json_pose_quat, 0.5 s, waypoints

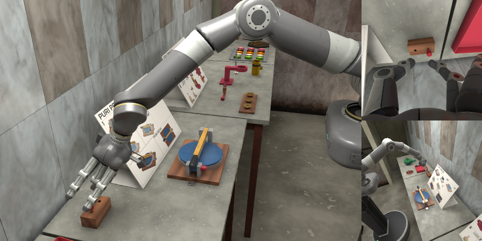R 787 284 148, 38 6 -92, 7 99 9, 33, tips 0 -29 176, 30 125 157, 0 27 178, -30 125 157. Base. Camera 284 984 784, 30 -84 -46, -94 -33 -1
{"arm": {"position": [0.787, 0.284, 0.148], "rotation": [0.193, 0.043, 0.979, 0.040], "gripper": 0.033, "thumb": [0.000, -0.029, 0.176], "index": [0.030, 0.125, 0.157], "middle": [0.000, 0.027, 0.178], "ring": [-0.030, 0.125, 0.157]}, "base": [0.000, 0.000, 0.000]}

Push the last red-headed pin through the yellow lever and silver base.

{"arm": {"position": [0.809, 0.317, 0.131], "rotation": [0.245, -0.014, 0.969, 0.032]}}
